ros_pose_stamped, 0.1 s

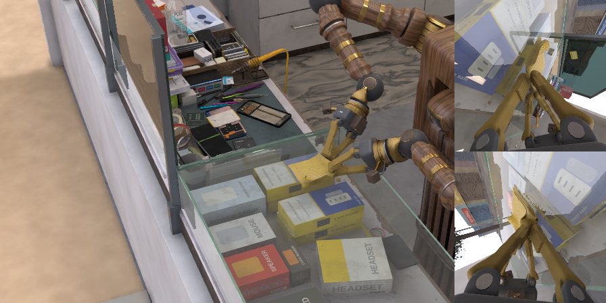R 455 -39 160, 74 40 -55, -61 4 -79, 0. L 467 20 160, 72 -49 -49, 55 -2 83, 3. Camera 1174 1350 1365, -24 -76 -61, -94 34 -5
right_pose: {position: {x: 0.4549, y: -0.0387, z: 0.1604}, orientation: {x: -0.671, y: 0.568, z: -0.174, w: 0.443}}
right_gripper: {position: 0.0000}
left_pose: {position: {x: 0.4675, y: 0.0198, z: 0.1605}, orientation: {x: 0.696, y: 0.512, z: 0.168, w: 0.475}}
left_gripper: {position: 0.0034}

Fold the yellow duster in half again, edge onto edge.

right_pose: {position: {x: 0.4557, y: -0.0389, z: 0.1599}, orientation: {x: -0.671, y: 0.569, z: -0.174, w: 0.443}}
right_gripper: {position: 0.0004}
left_pose: {position: {x: 0.4667, y: 0.0198, z: 0.1580}, orientation: {x: 0.696, y: 0.513, z: 0.167, w: 0.473}}
left_gripper: {position: 0.0050}
